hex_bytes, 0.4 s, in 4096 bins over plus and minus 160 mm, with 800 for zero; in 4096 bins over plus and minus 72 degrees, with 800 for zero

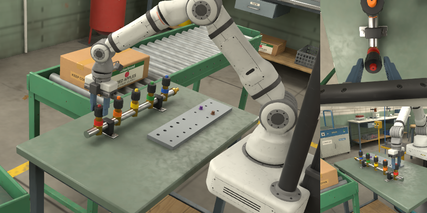R -126 745 1404, 0 100 0, 85 0 -52, 43. Base. Camera 866, 6 45 89, 99 -12 0

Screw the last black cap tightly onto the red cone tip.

8048028008007FE3579BA800800800
